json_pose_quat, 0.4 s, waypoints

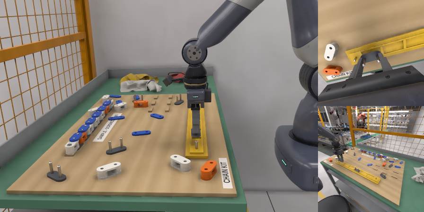R 412 -9 79, 0 0 -100, 2 -100 0, 45. Base. Camera 403 907 422, 12 -95 -29, -99 -11 -5
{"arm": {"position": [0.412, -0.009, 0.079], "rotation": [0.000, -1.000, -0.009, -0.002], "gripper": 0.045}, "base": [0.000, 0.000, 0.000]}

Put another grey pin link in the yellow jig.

{"arm": {"position": [0.411, -0.012, 0.062], "rotation": [0.000, -1.000, -0.001, -0.001], "gripper": 0.035}}
